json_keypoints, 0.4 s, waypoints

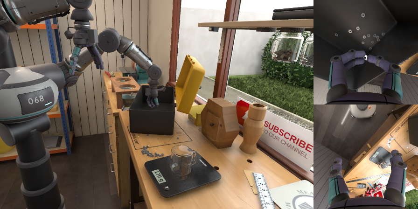R 324 23 357, 0 0 -100, 0 100 0, 83, tips 0 -50 96, 8 49 97, -8 49 97. L 332 389 115, 0 0 -100, 86 -51 0, 3, tips 0 8 84, 8 -6 85, -8 -7 86. Camera 722 -346 462, -42 83 -37, 89 46 3
{"right": {"points": [324.6, 22.8, 477.3, 324.6, -28.7, 357.2, 324.4, 74.5, 357.3], "thumb": [0.0, -49.8, 96.1], "index": [7.6, 49.0, 96.9], "middle": [-7.6, 49.0, 96.9]}, "left": {"points": [331.8, 389.9, 234.9, 341.7, 383.7, 114.9, 322.2, 395.3, 114.9], "thumb": [0.0, 7.6, 84.5], "index": [7.6, -6.0, 84.9], "middle": [-7.6, -6.7, 86.0]}}

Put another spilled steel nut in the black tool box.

{"right": {"points": [324.2, 22.6, 477.3, 324.2, -28.9, 357.3, 324.0, 74.3, 357.4]}, "left": {"points": [332.0, 390.2, 237.6, 345.4, 381.8, 117.6, 318.8, 397.6, 117.5], "thumb": [0.0, 12.4, 83.4], "index": [7.6, -12.1, 85.0], "middle": [-7.6, -11.0, 84.0]}}
